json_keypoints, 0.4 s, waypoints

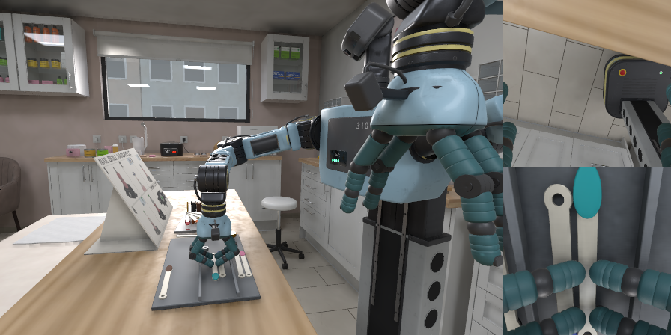R 456 -95 4, 0 0 -100, 97 -25 0, 2, tips 19 -9 110, 19 9 111, -19 9 111, -19 -9 110. L 391 350 256, 0 0 -100, 0 -100 0, 112, tips 19 66 131, 19 -66 131, -19 -66 131, -19 66 131. Base. Camera 640 509 336, -42 -90 -13, -91 42 1
{"right": {"points": [456.5, -95.7, 123.6, 445.9, -92.6, 3.6, 467.1, -98.0, 3.6], "thumb": [18.6, -8.7, 110.4], "index": [18.6, 9.4, 110.8], "middle": [-18.6, 9.2, 110.7], "ring": [-18.6, -8.9, 110.3]}, "left": {"points": [391.2, 350.5, 376.2, 391.2, 284.4, 256.3, 391.0, 416.1, 256.1], "thumb": [18.6, 66.1, 131.0], "index": [18.6, -66.1, 131.0], "middle": [-18.6, -66.1, 131.0], "ring": [-18.6, 66.1, 131.0]}, "base": [0.0, 0.0, 0.000]}

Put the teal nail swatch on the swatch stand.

{"right": {"points": [457.4, -95.6, 131.7, 447.6, -92.9, 11.8, 467.0, -97.8, 11.7], "thumb": [18.6, -6.5, 107.3], "index": [18.6, 4.4, 105.8], "middle": [-18.6, 4.2, 105.7], "ring": [-18.6, -4.9, 106.3]}, "left": {"points": [392.3, 350.4, 376.0, 392.2, 284.3, 256.1, 392.0, 416.0, 255.9]}, "base": [-0.1, -0.2, 0.000]}
